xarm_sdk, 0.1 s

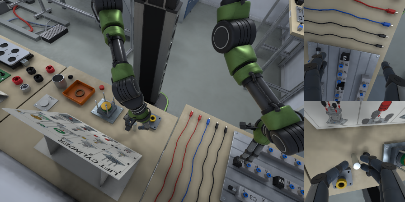R 512 151 65, -2 -13 -99, -10 -99 13, 27, tips 0 -22 145, 12 22 146, -12 21 146. L 442 594 139, 0 0 -100, -100 0 0, 126, tips 0 75 145, 12 -74 147, -12 -74 147. Base. Camera 807 267 726, -56 -12 -82, -35 93 10
right.set_servo_cartesian([511.8, 150.6, 65.2, 172.5, 0.1, -5.8])
right.set_gripper_position(182)
right.move_thumb(0.0, -22.5, 144.8)
right.move_index(11.5, 21.8, 146.2)
right.move_middle(-11.5, 21.4, 146.5)
left.set_servo_cartesian([442.1, 593.8, 139.3, 179.9, -0.1, -90.0])
left.set_gripper_position(850)
left.move_thumb(0.0, 75.2, 145.4)
left.move_index(11.5, -74.1, 146.5)
left.move_middle(-11.5, -74.1, 146.5)
base.move(0.0, 0.0, 0.0)

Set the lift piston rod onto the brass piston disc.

right.set_servo_cartesian([511.4, 150.7, 63.5, 172.6, 0.1, -5.8])
right.set_gripper_position(159)
right.move_thumb(0.0, -21.6, 145.0)
right.move_index(11.5, 19.8, 146.4)
right.move_middle(-11.5, 20.3, 146.6)
left.set_servo_cartesian([442.0, 593.9, 139.3, 179.9, -0.1, -90.0])
base.move(0.2, 0.1, 0.0)
